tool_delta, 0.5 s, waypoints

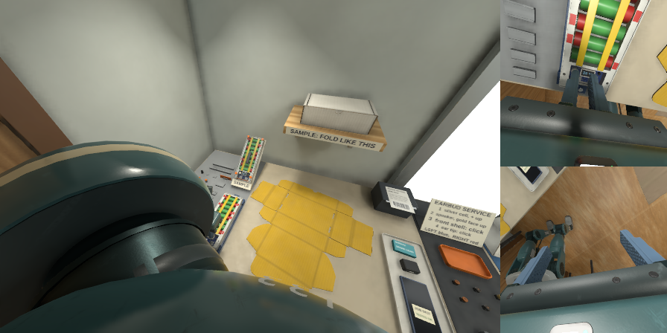R 455 211 -199, 0 100 0, 68 0 -73, 110. L -148 559 287, 0 100 0, 94 0 -35, 16. Base. Head 47 41. Camera 611, 0 66 75, 100 0 0

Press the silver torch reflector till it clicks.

R500500500 L499499524500500502500 B500500500 E500500
